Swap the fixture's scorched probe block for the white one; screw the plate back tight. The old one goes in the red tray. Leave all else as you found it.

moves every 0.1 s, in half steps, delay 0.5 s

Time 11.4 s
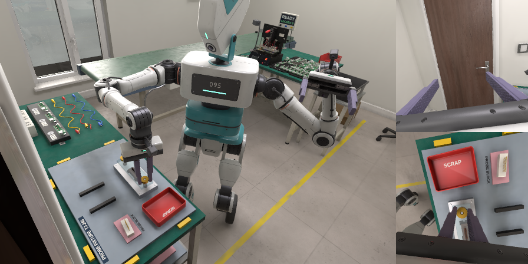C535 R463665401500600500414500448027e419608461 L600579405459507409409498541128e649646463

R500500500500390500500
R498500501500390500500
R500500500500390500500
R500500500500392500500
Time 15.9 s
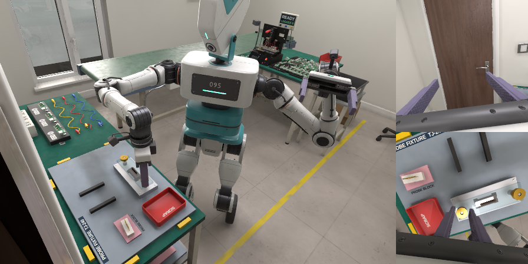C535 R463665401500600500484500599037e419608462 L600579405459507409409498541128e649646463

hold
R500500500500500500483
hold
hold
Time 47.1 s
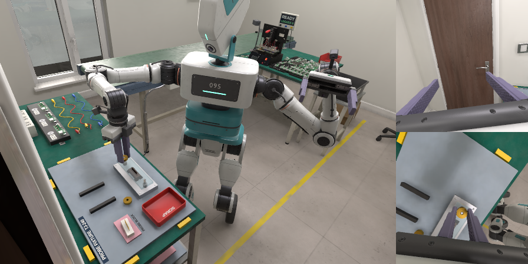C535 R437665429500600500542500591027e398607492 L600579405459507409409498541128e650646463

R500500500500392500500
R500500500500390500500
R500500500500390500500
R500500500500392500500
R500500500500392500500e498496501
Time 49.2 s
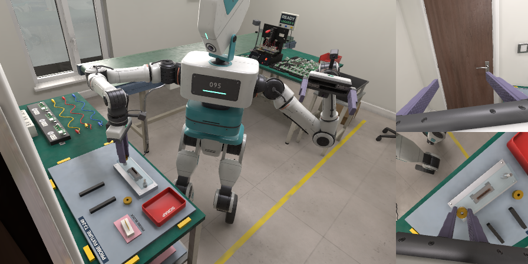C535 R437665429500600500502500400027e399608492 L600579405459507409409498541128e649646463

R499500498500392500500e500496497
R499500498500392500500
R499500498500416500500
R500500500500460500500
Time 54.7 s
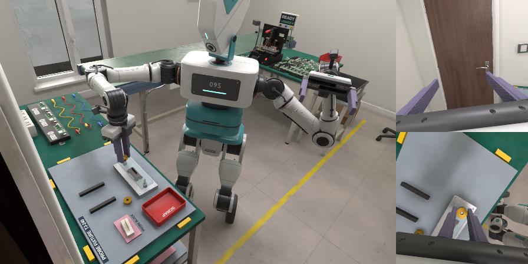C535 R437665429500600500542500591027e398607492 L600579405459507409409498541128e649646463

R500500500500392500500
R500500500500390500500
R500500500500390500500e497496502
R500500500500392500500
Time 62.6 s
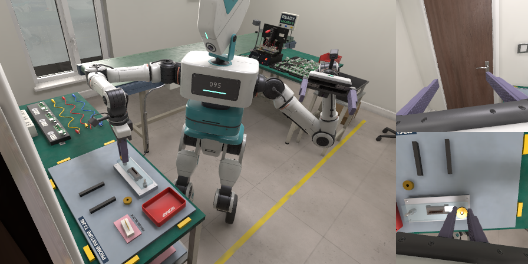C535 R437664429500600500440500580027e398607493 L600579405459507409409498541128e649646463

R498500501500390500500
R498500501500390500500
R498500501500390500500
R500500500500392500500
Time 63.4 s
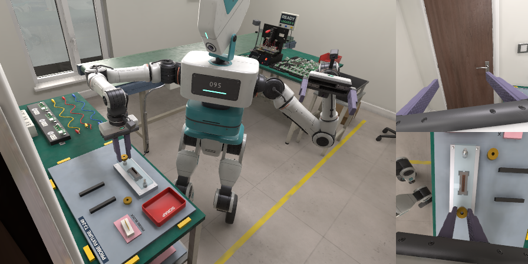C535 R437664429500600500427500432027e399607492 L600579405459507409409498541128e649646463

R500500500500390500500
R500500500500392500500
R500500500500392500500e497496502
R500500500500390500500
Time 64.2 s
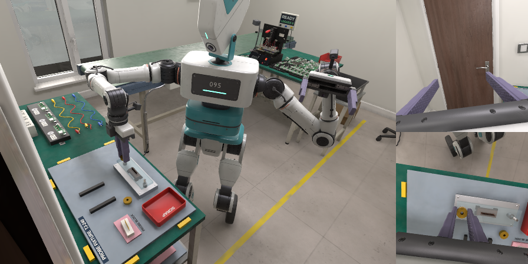C535 R437664429500600500575500434027e399608492 L600579405459507409409498541128e649646463

R500500500500480500500
hold
hold
R500500500500500500510
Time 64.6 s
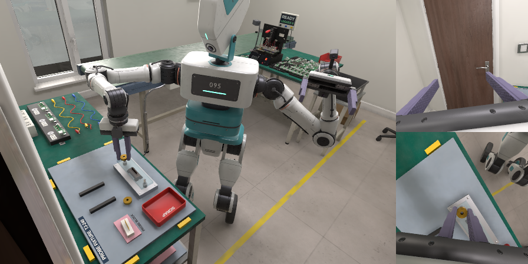C535 R437664429500600500599500512027e399608492 L600579405459507409409498541128e649646463

hold
hold
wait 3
R500500500500524500500
R500500500500568500500e498494501
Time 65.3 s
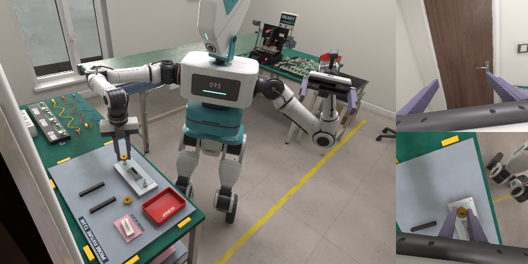C535 R437664429500600500596500529027e399608492 L600579405459507409409498541128e649646463

R500500500500600500500
R500500500500608500500
R500500500499608498500
R500500500499610498500
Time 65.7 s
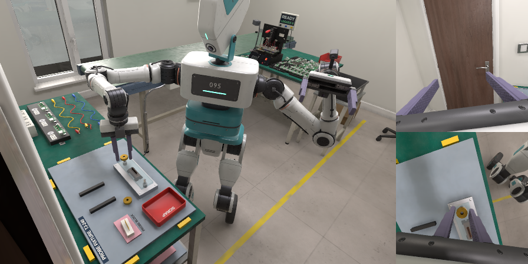C535 R437664429500600500596500527037e399608492 L600579405459507409409498541128e649646463

R500500500502610499500e499496498
R500500500502608499500
R500500500500608500500
R500500500500610500500
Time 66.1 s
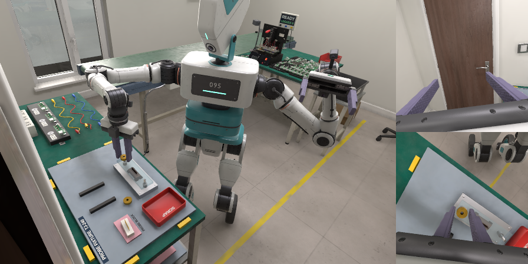C535 R437664429500600500589500455037e399608492 L600579405459507409409498541128e649646463

R500500500500610500500
R500500500500610500500e497496502
R500500500500608500500
R500500500500608500500
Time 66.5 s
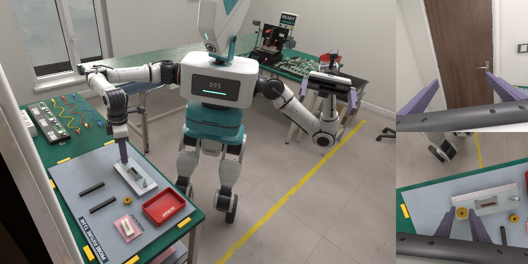C535 R437664429500600500527500404037e399607492 L600579405459507409409498541128e649646463

R500500500500610500500
R500500500500610500500e499496498
R500500500500608500500
R500500500500608500500
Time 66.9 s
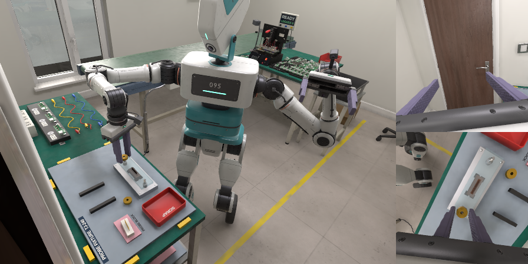C535 R437664429500600500446500416037e398607492 L600579405459507409409498541128e649646463

R500500500500610500500
R500500500500610500500
R500500500500608500500e500494500
R500500500500608500500
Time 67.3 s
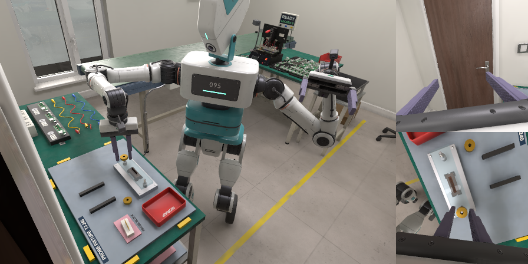C535 R437664429500600500401500484037e398607492 L600579405459507409409498541128e649646463

R500500500500610500500
R500502500500610500500
R500500500500608500500
R500498500500608500500e500494497 Le502500499
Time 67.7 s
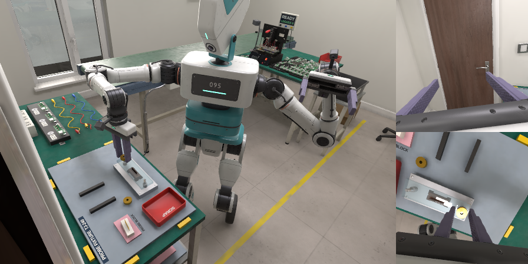C535 R437664429500600500422500563037e398607492 L600579405459507409409498541128e649646463

R500498500500584500500
R500500500502540499500
hold
hold
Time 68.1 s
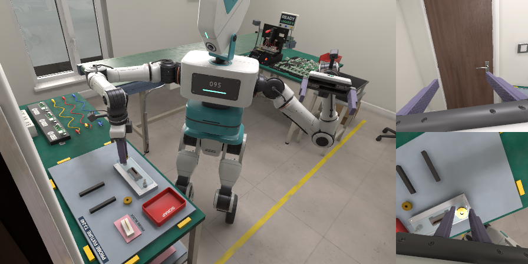C535 R437664429500600500494500600037e398607493 L600579405459507409409498541128e649646463

hold
R500500500500500500483
hold
hold
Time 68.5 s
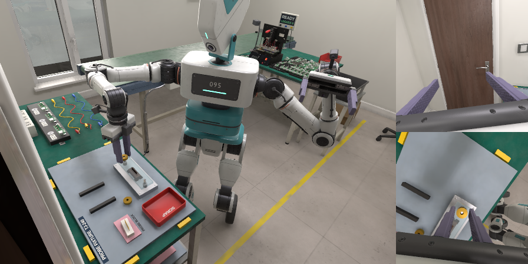C535 R437664429500600500542500591037e398606493 L600579405459507409409498541128e649646463

hold
hold
hold
R500500500498476501500
R500500500498430501490
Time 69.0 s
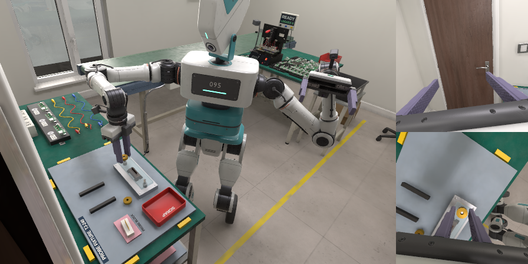C535 R437664429501600500542500591028e398606493 L600579405459507409409498541128e649646463

R500500500500400500500
R500500500500392500500
R500500500498392501500
R500500500498390501500e498494501 Le502500499
R500500500500390500500
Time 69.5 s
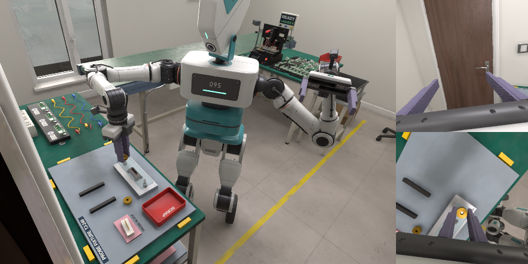C535 R437664429500600500528500596027e398606493 L600579405459507409409498541128e649646463

R500500500500392500500
R501500502500392500500
R501500502500390500500
R500500503500390500500
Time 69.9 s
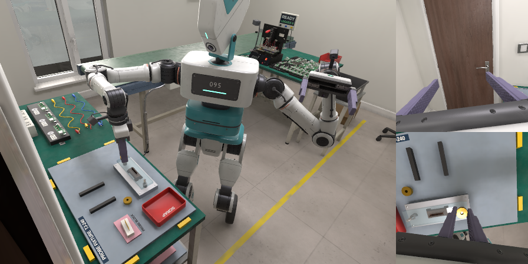C535 R437664429500600500449500586027e399607492 L600579405459507409409498541128e649646463

R498500501500390500500
R498500501500390500500e497496502
R498500501500392500500
R498500501500392500500
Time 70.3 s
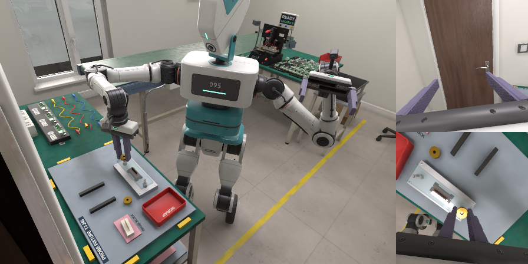C535 R437664429500600500402500519027e399607492 L600579405459507409409498541128e649646463

R498500501500390500500
R498500501500390500500
R498500501500392500500
R498500501500392500500e498496501
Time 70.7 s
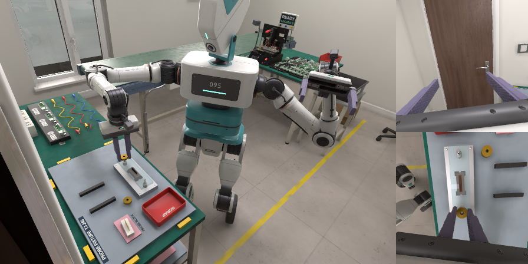C535 R437664429500600500420500440027e399607492 L600579405459507409409498541128e649646463

R498500501500390500500
R497500500500390500500
R497500500500392500500
R497500500500392500500
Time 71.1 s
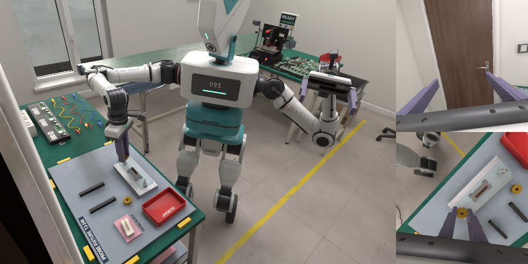C535 R437664429500600500491500400027e399608492 L600579405459507409409498541128e649646463

R499500498500390500500
R499500498500390500500e499496498
R499500498500390500500
R499500498500416500500
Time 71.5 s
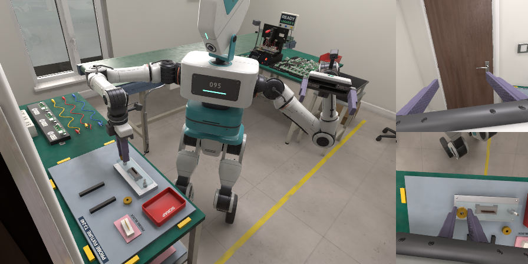C535 R437664429500600500568500427027e398608492 L600579405459507409409498541128e649646463

R499500498500460500500
hold
hold
R500500500500502500510
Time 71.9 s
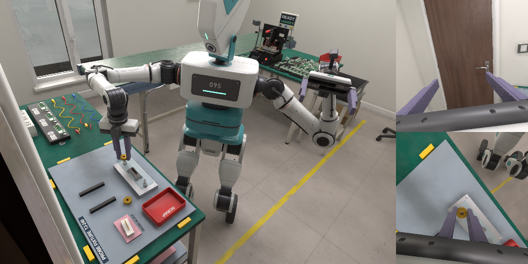C535 R437664429500600500600500502027e398608492 L600579405459507409409498541128e649646462

hold
hold
hold
R500500500500508500500
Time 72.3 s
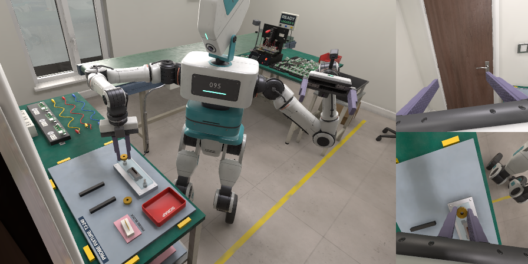C535 R437664429500600500595500530027e398608492 L600579405459507409409498541128e649646462

R500500500500546500500
R500500500500586500500
R500500500500602500500
R500500500500606500500e499494498
R500500500500606500500
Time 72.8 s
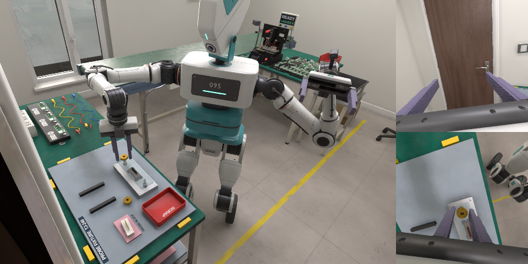C535 R437664429500600500596500529037e398608492 L600579405459507409409498541128e649646462

R500500500500606500500
R500500500500606500500
R502500499500606500500
R500500500500606500500e499496498
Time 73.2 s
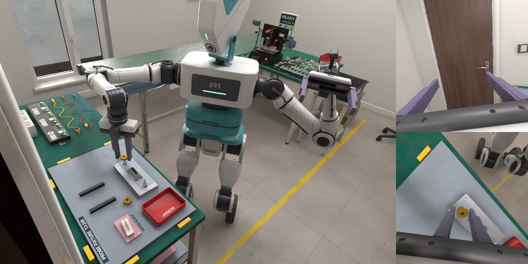C535 R437664429500600500597500476037e398608492 L600579405459507409409498541128e649646462

R500500500500606500500
R500500500499608498500
R500500500499606498500
R500500500500606500500
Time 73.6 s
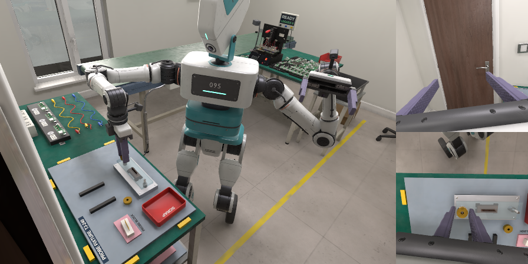C535 R437664429500600500549500413037e398608492 L600579405459507409409498541128e649646462

R500500500500606500500e499496498
R500500500500606500500
R500500500500606500500
R500500500500606500500
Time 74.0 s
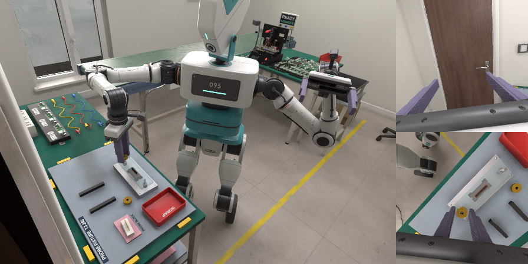C535 R437664429500600500470500405037e398607492 L600579405459507409409498541128e649646462

R500500500500606500500e497496500
R500500500500608500500
R500500500500600500500
R500500500500560500500
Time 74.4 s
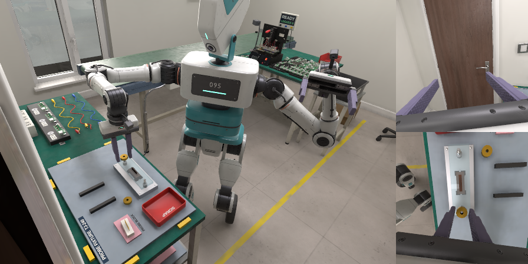C535 R437664429500600500410500457037e398607492 L600579405459507409409498541128e649646462

R500500500500520500500
hold
hold
R500500500500500500483
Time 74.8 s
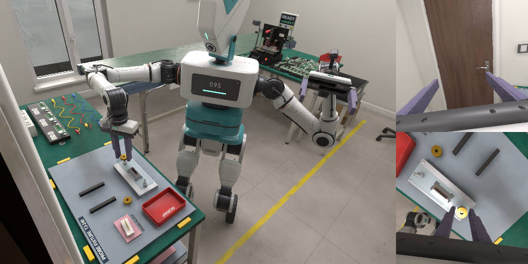C535 R437664429500600500407500536037e398607492 L600579405459507409409498541128e649646462

hold
hold
hold
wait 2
R500500500500492500500
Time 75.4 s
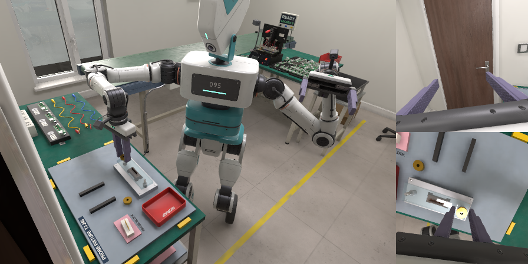C535 R437664429500600500420500560037e398607492 L600579405459507409409498541128e649646463

R500500500500452500500
R500500500500412500500
R500500500500396500490e501496502
R500500500500392500500
R498500501500390500500
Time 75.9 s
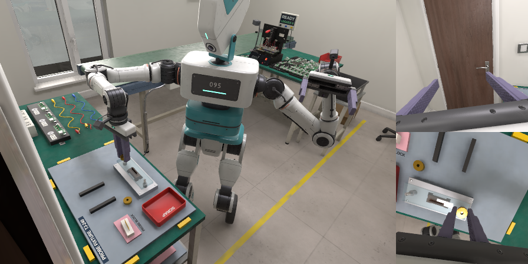C535 R437664429500600500420500560028e399607492 L600579405459507409409498541128e649646462

R498500501500390500500
R498500501500390500500
R498500501500392500500
R498500501500392500500e498496501
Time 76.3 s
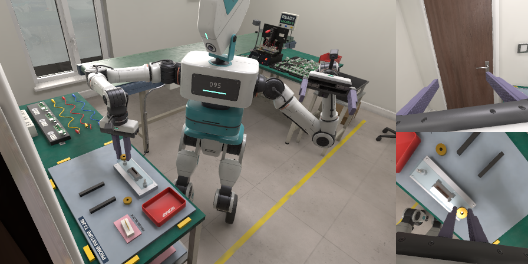C535 R437664429500600500400500509027e399607492 L600579405459507409409498541128e649646463

R498500501500390500500
R498500501500390500500
R498500501500390500500
R498500501500390500500
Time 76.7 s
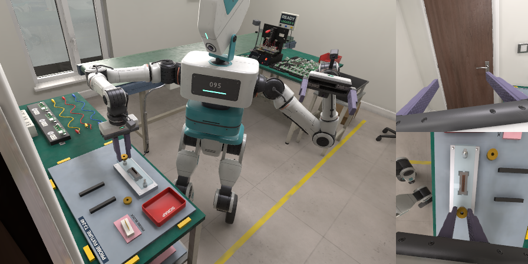C535 R437664429500600500427500432027e399608492 L600579405459507409409498541128e649646463

R498500501500392500500e498496501
R500500500500392500500
R500500500500390500500
R500500500500390500500
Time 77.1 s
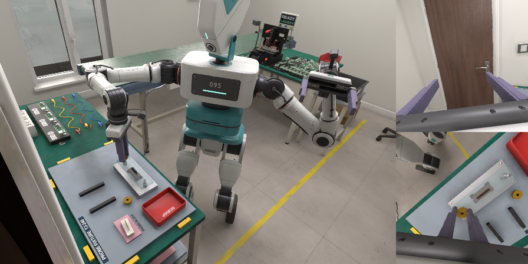C535 R437664429500600500502500400027e399607492 L600579405459507409409498541128e649646463

R500498500500398500500
R500496500500438500500
R499494498500480500500
R500494500
